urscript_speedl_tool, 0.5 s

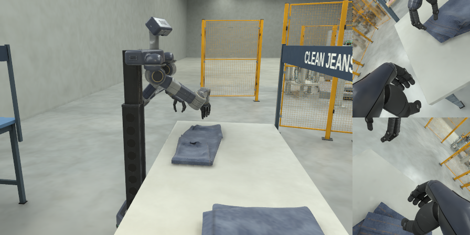R 203 532 2130, 0 100 0, 14 0 99, 39, tips 15 20 124, 21 74 125, 4 74 125, -12 75 122, -28 76 109. L 24 528 2319, 0 100 -1, -99 0 14, 37, tips 15 -21 124, 21 -73 126, 4 -73 126, -12 -73 122, -28 -75 109. Base. Camera 616, 0 25 97, 100 0 0

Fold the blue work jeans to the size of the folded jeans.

speedl(in_tool([-0.047, -0.013, 0.025, 0.06, 0.00, 0.00]), a=5) # right
rq_move(127) # right
set_thumb([0.000, -0.010, 0.000]) # right
set_index([0.000, 0.008, 0.000]) # right
set_middle([0.000, 0.008, 0.000]) # right
set_ring([0.000, 0.009, 0.000]) # right
set_little([0.000, 0.010, 0.000]) # right
speedl(in_tool([0.000, 0.000, 0.000, 0.00, 0.00, 0.00]), a=5) # left
rq_move(156) # left
set_thumb([0.000, 0.000, 0.000]) # left
set_index([0.000, 0.000, 0.000]) # left
set_middle([0.000, 0.000, 0.000]) # left
set_ring([0.000, 0.000, 0.000]) # left
set_little([0.000, 0.000, 0.000]) # left
set_base([0.000, 0.000, 0.000])
